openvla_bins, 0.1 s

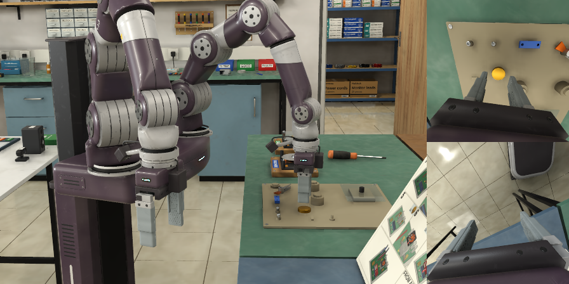R -93 159 1029, 2 97 23, 41 -22 89, 94. L 240 139 1481, 2 97 24, 24 -23 94, 46. Base. Camera 529, -2 -97 -23

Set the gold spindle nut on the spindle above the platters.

128 128 128 128 128 128 255 128 134 129 128 123 127 125 128 128 128
